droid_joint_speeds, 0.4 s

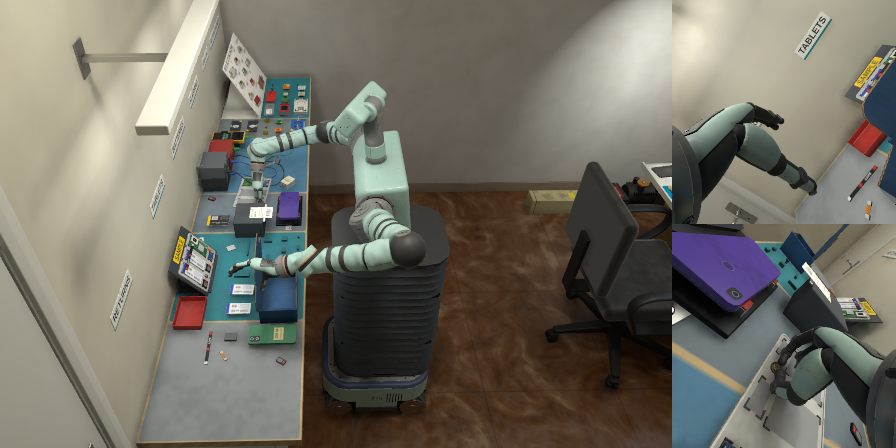R joints 34 61 -31 84 126 -84 -49, 472 -309 5, 1 2 -100, 11 99 3, 1, tips 14 28 91, 18 46 92, 5 38 53. L joints 64 132 -73 141 4 -23 111, 424 395 276, 56 5 -83, -82 17 -55, 81, tips 13 10 103, 18 -89 104, 3 -89 105. Torso joints 245. Base. Camera 186 1482 1450, -1 -75 -66, -100 1 0

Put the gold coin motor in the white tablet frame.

[0.00, -0.01, 0.00, -0.01, -0.01, 0.00, -0.01, 0.97, -0.005, -0.024, 0.010, 0.002, 0.021, 0.012, 0.000, 0.000, 0.000, 0.00, 0.00, 0.00, 0.00, 0.00, 0.00, 0.00, 0.00, 0.000, 0.000, 0.000, 0.000, 0.000, 0.000, 0.000, 0.000, 0.000, 0.000, 0.000, 0.000, 0.000]
